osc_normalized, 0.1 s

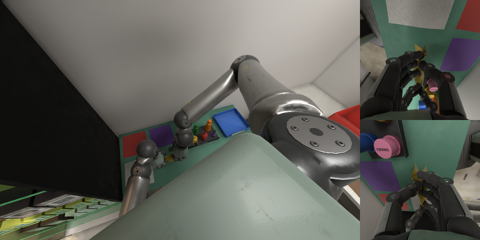R 338 -176 105, 14 8 -99, -95 28 -12, 0, tips 0 -5 143, 23 2 145, 0 11 147, -23 3 145. L 361 -78 102, 8 -14 -99, 96 -25 11, 0, tips 0 6 143, 23 -4 145, 0 -11 147, -23 -4 144. Base. Camera 108 -47 807, 48 -32 -82, -55 -83 0

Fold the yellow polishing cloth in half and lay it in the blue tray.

[-0.001, -0.002, 0.025, -0.010, -0.007, -0.006, 1.00, 0.000, 0.000, 0.000, 0.000, 0.000, 0.000, 0.000, 0.000, 0.000, 0.000, 0.000, 0.000, -0.004, 0.000, 0.026, -0.002, -0.017, -0.001, 1.00, 0.000, -0.007, -0.001, 0.000, 0.000, 0.000, 0.000, 0.000, 0.000, 0.000, 0.000, 0.000, 0.000, 0.000, 0.000]
